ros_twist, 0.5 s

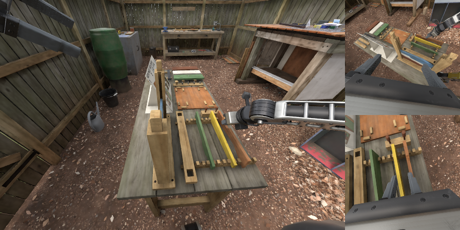R 457 -357 123, 58 -8 -81, -13 -99 0, 30. L 460 141 484, 43 -66 -61, -90 -28 -33, 110. Base. Head -11 41. Camera 122 -17 516, 74 -15 -66, -20 -98 0

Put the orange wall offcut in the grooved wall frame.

right_twist: {linear: {x: -0.015, y: -0.048, z: -0.025}, angular: {x: 0.01, y: 0.01, z: 0.00}}
right_gripper: {position: 0.030}
left_twist: {linear: {x: 0.000, y: 0.000, z: 0.000}, angular: {x: 0.00, y: 0.00, z: 0.00}}
left_gripper: {position: 0.110}
cmd_vel: {linear: {x: 0.000, y: 0.000}, angular: {z: 0.000}}
head: {pan: 0.00, tilt: 0.00}
